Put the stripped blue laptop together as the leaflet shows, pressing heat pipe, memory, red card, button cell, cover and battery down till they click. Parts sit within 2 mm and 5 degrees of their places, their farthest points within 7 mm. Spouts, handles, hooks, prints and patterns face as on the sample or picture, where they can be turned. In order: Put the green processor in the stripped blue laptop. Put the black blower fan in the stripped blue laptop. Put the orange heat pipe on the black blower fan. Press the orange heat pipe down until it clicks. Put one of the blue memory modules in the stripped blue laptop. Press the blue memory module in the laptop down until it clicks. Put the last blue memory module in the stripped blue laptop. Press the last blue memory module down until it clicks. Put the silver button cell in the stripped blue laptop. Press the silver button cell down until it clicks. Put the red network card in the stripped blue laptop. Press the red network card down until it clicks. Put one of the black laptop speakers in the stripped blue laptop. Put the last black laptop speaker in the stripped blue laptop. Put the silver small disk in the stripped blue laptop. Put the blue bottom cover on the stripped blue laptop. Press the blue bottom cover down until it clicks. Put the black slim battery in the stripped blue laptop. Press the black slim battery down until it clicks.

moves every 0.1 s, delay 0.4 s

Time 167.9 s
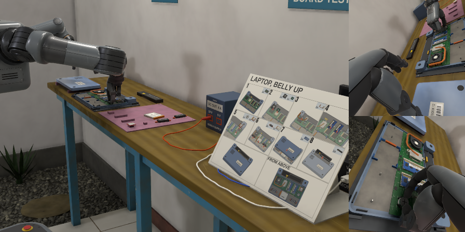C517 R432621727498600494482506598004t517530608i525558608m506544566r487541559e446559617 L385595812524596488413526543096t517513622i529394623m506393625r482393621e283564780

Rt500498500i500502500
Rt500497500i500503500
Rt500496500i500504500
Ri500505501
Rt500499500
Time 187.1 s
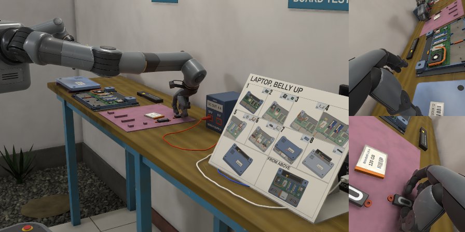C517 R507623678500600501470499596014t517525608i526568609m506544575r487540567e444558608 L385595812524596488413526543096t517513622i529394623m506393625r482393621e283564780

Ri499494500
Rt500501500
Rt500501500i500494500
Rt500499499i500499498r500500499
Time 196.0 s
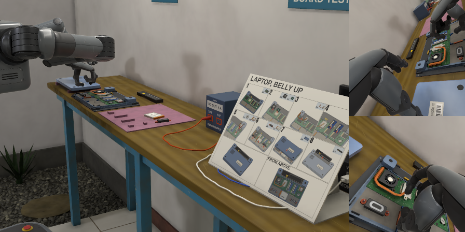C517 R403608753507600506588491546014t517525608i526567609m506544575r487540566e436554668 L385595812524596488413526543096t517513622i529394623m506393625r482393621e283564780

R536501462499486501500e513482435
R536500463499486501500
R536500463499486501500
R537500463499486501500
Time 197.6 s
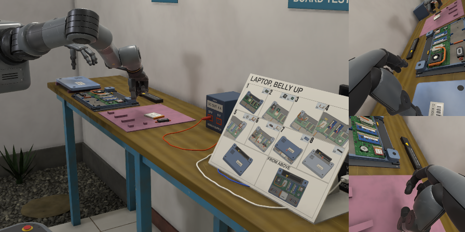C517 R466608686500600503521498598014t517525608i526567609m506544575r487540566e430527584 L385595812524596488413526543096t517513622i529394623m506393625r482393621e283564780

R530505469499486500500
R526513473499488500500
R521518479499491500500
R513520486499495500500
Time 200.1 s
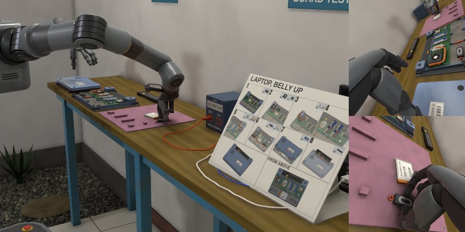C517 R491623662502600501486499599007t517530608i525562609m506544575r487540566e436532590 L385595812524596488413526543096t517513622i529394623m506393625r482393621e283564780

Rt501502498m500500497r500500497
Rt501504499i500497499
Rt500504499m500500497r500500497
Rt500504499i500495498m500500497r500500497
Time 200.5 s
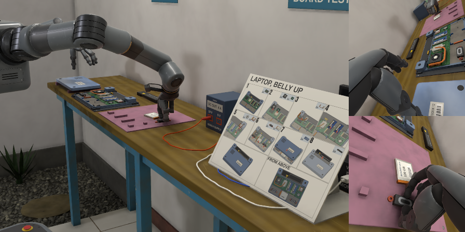C517 R491623662502600501486499599006t517529608i525560609m506544575r487540566e436532590 L385595812524596488413526543096t517513622i529394623m506393625r482393621e283564780

Rt500505499m500500497
R500499500t501506498i500494497m500500497r500500497
R500493500i500493497m500500497r500500497
R500485500t501507498m500500497
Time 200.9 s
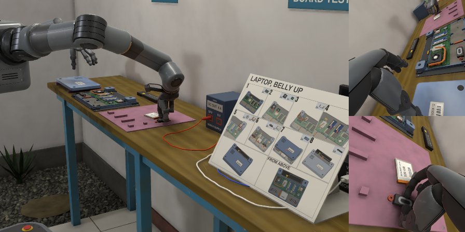C517 R491623662502600501486499599006t517530607i525560609m506544571r487540563e436532590 L385595812524596488413526543096t517513622i529394623m506393625r482393621e283564780

R497479502500502500500m500500497r500501498
R493476505500504500500
R486476512500508500500
R479479517500512500500t501507497m500501498r500501499
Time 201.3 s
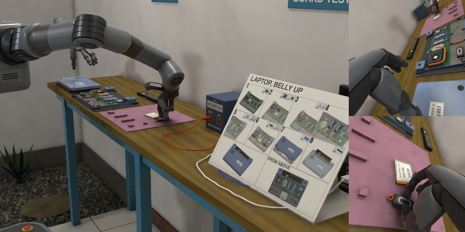C517 R491620662502600501486499599005t517530608i525559609m506544567r487540559e435531589 L385595812524597488413526543096t517513622i529394623m506393625r482393621e283564780

R473486520500515500500
R470492522501517500500
R469496524501518500500
R469499524501518501500
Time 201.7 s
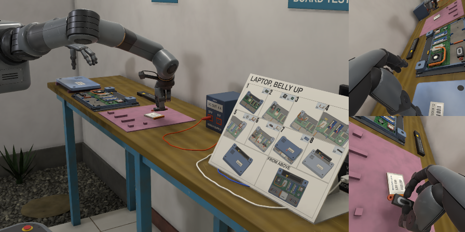C517 R485610667502600501498499600005t517530608i525559609m506544565r487541558e430527584 L385595812524597488413526543096t517513622i529394623m506393625r482393621e283564780

R469500525501518500500
R469500525501518500500
R469500525502518500500
R469500524502517500500
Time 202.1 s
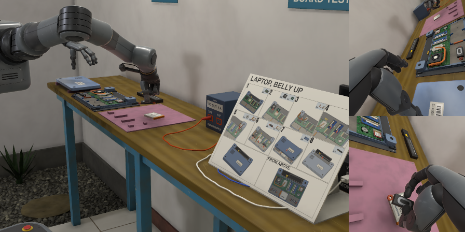C517 R473607676502600501520499598006t517530608i525559609m506545563r487542557e427526581 L385595812524596488413526543096t517513622i529394623m506393625r482393621e283564780

R470499524502518499500
R471499524502517499500e516509518
R479499518501513500500
R488499511501508500500
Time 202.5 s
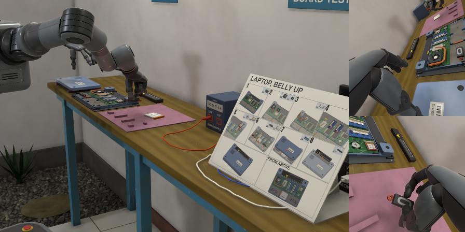C517 R457608689501600502548498588006t517530608i525559609m506545563r487542557e429528582 L385595812524596488413526543096t517513622i529394623m506393625r482393621e283564780

R491500507501505500500
R491500506501505500500e506500510
R489500508501505500500e507492517
R488500510500505501500e508481521
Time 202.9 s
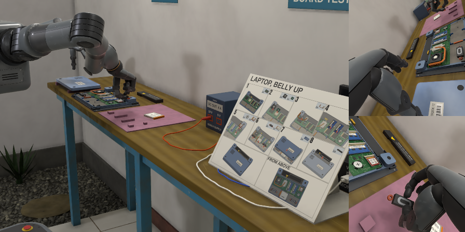C517 R448607697502600503564496577006t517530608i525559609m506545563r487542557e435532589 L385595812524596488413526543096t517513622i529394623m506393625r482393621e283565780

R488500509500506501500e506470528
R486500511500508500500e505460539
R483499513500510500500e502457550
R481499514500511500500e496457557
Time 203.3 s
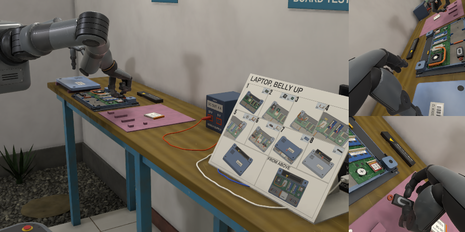C517 R443608700502600504570496572006t517530608i525559609m506545563r487542557e438528596 L385595812524597489413526543096t517513622i529394623m506393625r482393621e283564780

R477500518501514499500e491461565
R472500522501517499500e494481564
R469502524500518499500e498499559
R469506523500517500500e496507557
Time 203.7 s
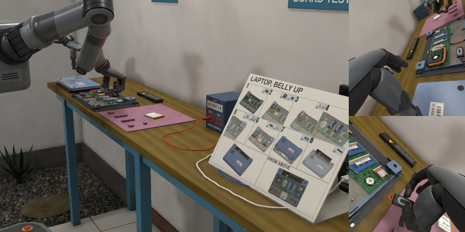C517 R436608706503600504579495561006t517530608i525559609m506545563r487542557e439510616 L385595812524597489413526543096t517513622i529394623m506393625r482393621e283564779

R471511521501515500500e491510556
R474516519501514499500e489514552
R483519512500509499500e493516536
R493518505500503500500e497513519
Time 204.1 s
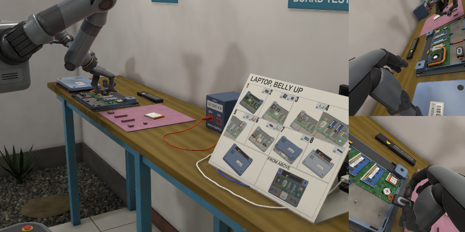C517 R425608715505600504591494542006t517530608i525559609m506545563r487542557e438506637 L385595812524597488413526543096t517513622i529394623m506393625r482393621e283564780

R499510501
hold
R500500499
hold
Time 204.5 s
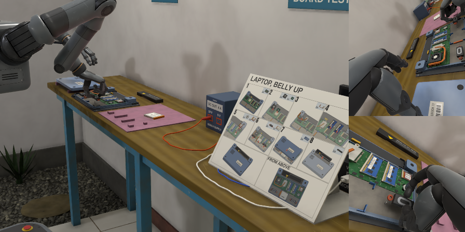C517 R416616722506600504596493525006t517530608i525559609m506545563r487542557e434512658 L384595813524596488413526543096t517513622i529394623m506393625r482393621e283565780

hold
R501501500499499503500
R502501499498497505500
R502501499497496506500
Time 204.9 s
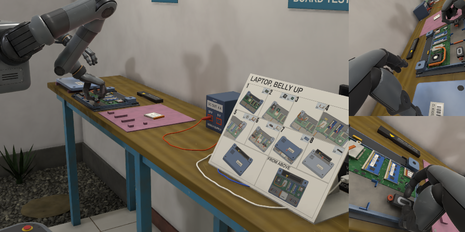C517 R416617722506600504596493525006t517530608i525559609m506545563r487542557e434513660 L385595812524596488413526543096t517513622i529394623m506393625r482393621e283565780

R501501499497496505500
R500501500499497503500
R500500500
hold
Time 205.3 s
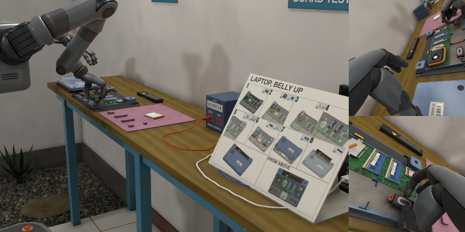C517 R416618722500600502596500529006t517530608i525559609m506545563r487542557e436513657 L385595812524596488413526543096t517513622i529394623m506393625r482393621e283565780

hold
R500502499499500500500
R501505499
R501506500499501501500
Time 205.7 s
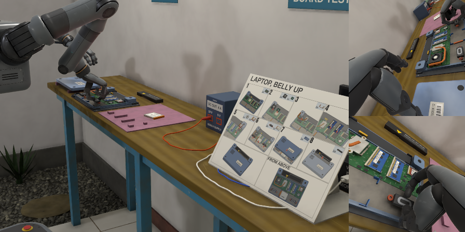C517 R416618722497600501595502532006t517530608i525559609m506545563r487542557e436513655 L385595812524596488413526543096t517513622i529394623m506393625r482393621e283565780

R500506500
R500504500500500500500
Rt503507496r500501499
R500500499
hold
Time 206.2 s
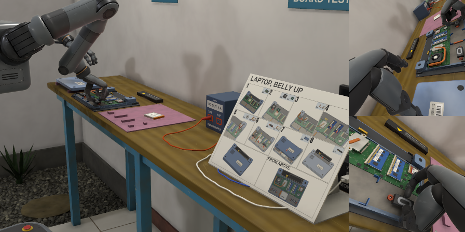C517 R417620721497600500595503531006t517530608i525559609m506545563r487542557e437514656 L385595812524596488413526543096t517513622i529394623m506393625r482393621e283565780

Rt502505498i500495498
Rt501502499i500498499
Rt500499500i500501500
Rt499498500
